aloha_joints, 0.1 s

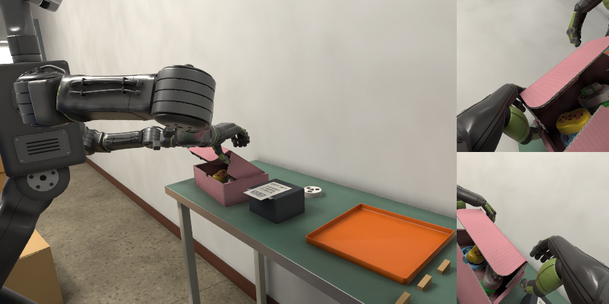R joints 91 58 -116 127 -10 -43 100, 497 -126 172, 51 24 -83, 74 37 56, 50, tips 16 14 125, 21 78 125, 4 80 125, -13 80 122, -27 82 109. L joints 24 43 -46 111 -10 -24 57, 540 107 116, 62 -32 -71, -63 33 -70, 47, tips 15 -18 124, 21 -81 126, 4 -78 125, -12 -75 122, -27 -77 109. Torso joints 410. Base. Camera 28 -983 435, 45 85 -26, 87 -49 -8
[0.415, 0.749, -0.803, 1.942, -0.178, -0.427, 0.996, 0.49, 0.015, -0.018, 0.124, 0.021, -0.081, 0.126, 0.004, -0.078, 0.125, -0.012, -0.075, 0.122, -0.027, -0.077, 0.109, 1.589, 1.010, -2.032, 2.220, -0.172, -0.753, 1.740, 0.52, 0.016, 0.014, 0.125, 0.021, 0.078, 0.125, 0.004, 0.080, 0.125, -0.013, 0.080, 0.122, -0.027, 0.082, 0.109, 0.410, 0.000, 0.000, 0.000]

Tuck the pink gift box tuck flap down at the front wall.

[0.411, 0.747, -0.800, 1.935, -0.182, -0.420, 0.997, 0.46, 0.016, -0.018, 0.124, 0.021, -0.078, 0.126, 0.004, -0.078, 0.125, -0.012, -0.074, 0.122, -0.027, -0.077, 0.109, 1.762, 0.880, -2.067, 2.270, 0.207, -0.880, 1.635, 0.52, 0.016, 0.014, 0.125, 0.021, 0.078, 0.125, 0.005, 0.080, 0.125, -0.013, 0.079, 0.122, -0.027, 0.082, 0.109, 0.411, 0.000, 0.000, 0.000]
